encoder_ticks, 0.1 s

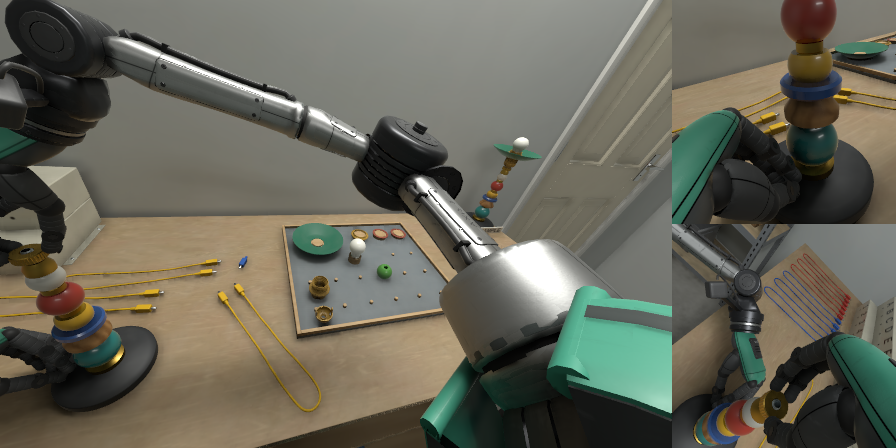R joints 113 27 -82 89 105 -67 -11, 528 44 260, 1 -1 -100, 29 96 -1, 20, tips 15 30 124, 24 66 125, 6 64 125, -10 43 56, -22 42 50. L joints 39 41 -29 95 96 -58 -19, 529 94 41, -20 -58 -79, -73 63 -27, 0, tips 15 -42 124, 21 -51 126, 4 -52 125, -12 -49 120, -28 -53 109. Torso joints 166. Base. Head -41 24. Camera 170 -61 476, 58 -60 -55, -64 -76 15
3339,2358,1116,3058,3245,1286,1927,20,15,30,124,24,66,125,6,64,125,-10,43,56,-22,42,50,2487,2511,1718,3128,3145,1392,1828,0,15,-42,124,21,-51,126,4,-52,125,-12,-49,120,-28,-53,109,166,0,0,2048,1583,2321

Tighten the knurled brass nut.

3426,2375,1028,3163,3084,1327,2347,6,17,39,122,22,60,123,6,61,124,-10,44,55,-22,41,50,2487,2509,1714,3121,3145,1388,1827,0,15,-45,123,21,-48,124,4,-52,125,-12,-52,122,-28,-53,109,164,0,0,2048,1583,2320
